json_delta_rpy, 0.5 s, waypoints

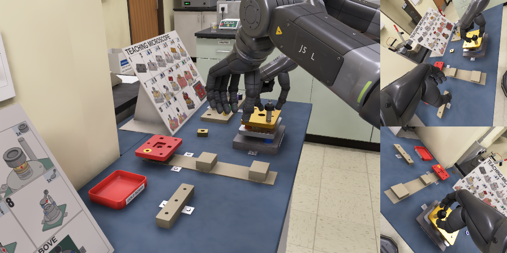R 399 44 131, 0 -1 -100, 95 32 0, 30, tips 15 24 124, 24 69 125, 7 69 125, -10 41 64, -22 40 57. L 419 298 203, 0 0 -100, -71 70 0, 36, tips 15 -21 124, 21 -72 125, 4 -72 125, -13 -73 121, -27 -75 109. Base. Camera 265 906 439, 36 -84 -40, -92 -38 -2

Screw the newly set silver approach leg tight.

{"right": {"position": {"x": -0.7, "y": -0.7, "z": -0.7}, "rotation": {"roll": 0.7, "pitch": -0.1, "yaw": 50.8}, "thumb": {"thumb_x": 0.4, "thumb_y": -0.4, "thumb_z": -0.2}, "index": {"index_x": 0.0, "index_y": 0.7, "index_z": -0.4}, "middle": {"middle_x": 0.0, "middle_y": 0.5, "middle_z": 0.0}, "ring": {"ring_x": 0.0, "ring_y": 0.2, "ring_z": 1.7}, "little": {"little_x": 0.8, "little_y": -1.0, "little_z": 2.6}}, "left": {"position": {"x": -0.2, "y": 0.4, "z": 0.1}, "thumb": {"thumb_x": 0.0, "thumb_y": -0.1, "thumb_z": 0.0}, "index": {"index_x": 0.0, "index_y": -0.1, "index_z": 0.0}, "middle": {"middle_x": -0.5, "middle_y": -0.2, "middle_z": 0.3}, "ring": {"ring_x": 0.0, "ring_y": 0.4, "ring_z": 0.0}, "little": {"little_x": 0.1, "little_y": 0.1, "little_z": 0.0}}, "base": {"forward": 0.0, "left": -0.1, "turn_left": 0.0}}
